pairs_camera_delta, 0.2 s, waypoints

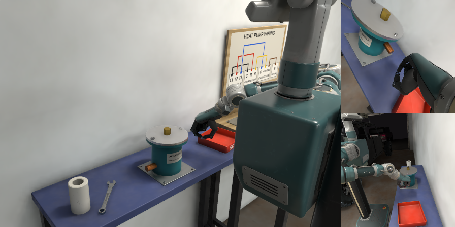R 127 100 1197, -6 92 38, -95 -18 27, 3, tips 19 34 106, 19 57 108, 7 45 63, -10 43 56, -22 42 51. Camera 1407, 2 -93 -38

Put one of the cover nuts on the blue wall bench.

position x=-1 y=+35 z=+14 rotation rx=+0.1 ry=-0.1 rz=+0.0 grip=-3 thumb thumb_x=+0 thumb_y=+5 thumb_z=-2 index index_x=+1 index_y=-5 index_z=-2 middle middle_x=+0 middle_y=-1 middle_z=+0 ring ring_x=+0 ring_y=+0 ring_z=+0 little little_x=+1 little_y=+0 little_z=+0
